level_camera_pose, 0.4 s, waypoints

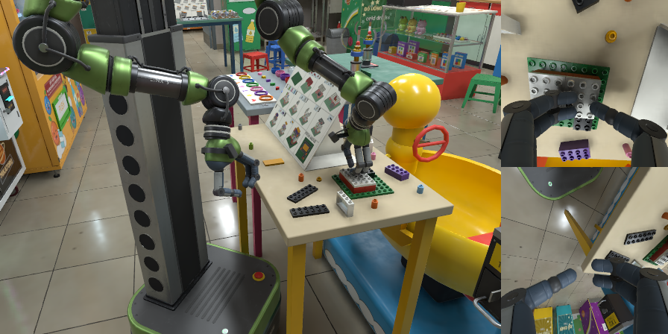R -28 457 752, 43 90 -4, 65 -28 71, 19, tips 0 -19 130, 12 17 131, -12 17 131. L 278 504 932, 0 100 0, -23 0 97, 16, tips 0 15 130, 12 -17 133, -12 -17 133. Base. Camera 542, -2 46 89, 100 3 0
R493614438543590496565472571019t500500500i500500500m500500500 L569626483500600500477500597016t500500500i500500500m500500500 B500500500

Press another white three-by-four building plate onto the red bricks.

R493614438542590496565473571019 L569622483501600500478500598018t500505505i500501498m500502498
